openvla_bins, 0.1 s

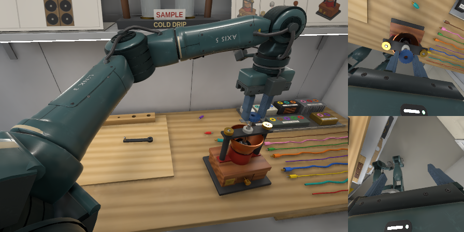R 394 167 67, 0 81 58, 82 33 -46, 110. L 211 -5 439, 2 82 57, 98 -13 16, 36. Base. Head 35 35. Camera 1255, 0 -82 -58

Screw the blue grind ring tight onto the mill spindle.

128 128 128 128 128 128 255 128 130 129 128 128 128 1 128 128 128 128 128
